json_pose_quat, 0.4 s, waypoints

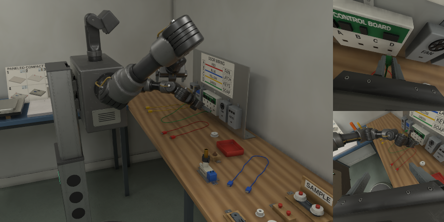R 375 -85 1209, 22 76 -61, 95 -31 -5, 110. L 735 171 915, 82 -5 -57, -6 -100 0, 17. Base. Camera -172 -1363 1568, 36 87 -35, 92 -39 -2
{"right": {"position": [0.375, -0.085, 1.209], "rotation": [0.276, -0.732, -0.518, -0.347], "gripper": 0.110}, "left": {"position": [0.735, 0.171, 0.915], "rotation": [0.012, 0.887, -0.026, 0.461], "gripper": 0.017}, "base": [0.000, 0.000, 0.000]}

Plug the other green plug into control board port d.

{"left": {"position": [0.752, 0.170, 0.915], "gripper": 0.000}, "base": [0.000, 0.000, -0.001]}
